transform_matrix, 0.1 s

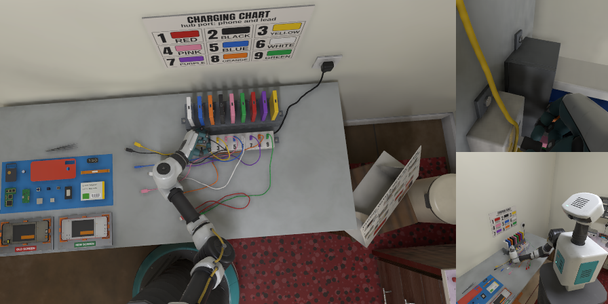R 297 -624 871, -56 -65 -51, 73 -68 7, 3, tips 18 34 106, 18 61 108, 7 45 63, -11 43 56, -22 41 51. Base. Camera 84 -477 2091, 11 -12 -99, -77 -64 -1
matrix: 0.390 0.729 -0.563 0.297 0.333 -0.681 -0.652 -0.624 -0.859 0.066 -0.508 0.871; gripper: 0.003; thumb: 0.018 0.034 0.106; index: 0.018 0.061 0.108; middle: 0.007 0.045 0.063; ring: -0.011 0.043 0.056; little: -0.022 0.041 0.051
base: 0.000 0.000 0.000

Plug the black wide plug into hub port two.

matrix: 0.421 0.670 -0.612 0.297 0.304 -0.740 -0.600 -0.623 -0.854 0.067 -0.515 0.866; gripper: 0.000; thumb: 0.021 0.057 0.092; index: 0.023 0.039 0.094
